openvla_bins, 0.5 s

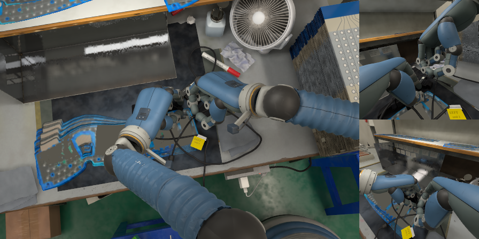R 54 -15 990, -32 48 81, -47 -83 30, 0, tips 30 62 177, 34 86 179, 11 72 101, -19 70 89. L -6 -39 1061, 40 -3 92, -10 99 7, 2, tips 28 -55 198, 29 -97 200, 11 -70 120, -18 -65 106. Camera 1066, 0 -23 -97

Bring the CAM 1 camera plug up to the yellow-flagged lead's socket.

128 128 128 128 128 128 0 128 128 128 128 128 128 128 128 128 128 128 128 128 127 128 94 126 123 13 127 130 128 128 128 128 128 128 128 128 128 128
